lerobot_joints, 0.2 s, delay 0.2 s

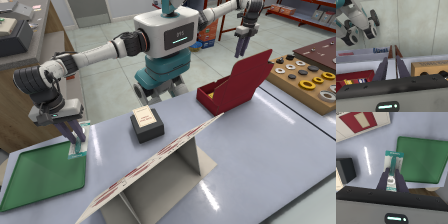R joints 97 94 -74 80 -95 112 10, 315 -642 118, 0 -1 -100, -42 -91 1, 22. L joints 141 76 -122 126 110 -98 39, 327 328 118, 0 0 -100, 16 99 0, 32. Torso joints 216. Base. Camera 792 -577 603, -55 41 -73, 62 78 -3
{"right_j1.pos": 96.8, "right_j2.pos": 93.6, "right_j3.pos": -74.5, "right_j4.pos": 80.5, "right_j5.pos": -95.0, "right_j6.pos": 111.6, "right_j7.pos": 10.2, "right_grip.pos": 18, "left_j1.pos": 141.2, "left_j2.pos": 75.6, "left_j3.pos": -121.6, "left_j4.pos": 126.0, "left_j5.pos": 110.2, "left_j6.pos": -98.1, "left_j7.pos": 39.1, "left_grip.pos": 25, "t1.pos": 216.5, "forward.pos": 0.0, "left.pos": 0.0, "turn_left.pos": 0.0}

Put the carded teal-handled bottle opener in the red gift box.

{"right_j1.pos": 94.5, "right_j2.pos": 92.1, "right_j3.pos": -72.4, "right_j4.pos": 101.3, "right_j5.pos": -85.7, "right_j6.pos": 111.6, "right_j7.pos": 11.7, "right_grip.pos": 15, "left_j1.pos": 141.2, "left_j2.pos": 75.6, "left_j3.pos": -121.6, "left_j4.pos": 126.0, "left_j5.pos": 110.2, "left_j6.pos": -98.1, "left_j7.pos": 39.0, "left_grip.pos": 25, "t1.pos": 216.5, "forward.pos": 0.0, "left.pos": 0.0, "turn_left.pos": 0.0}
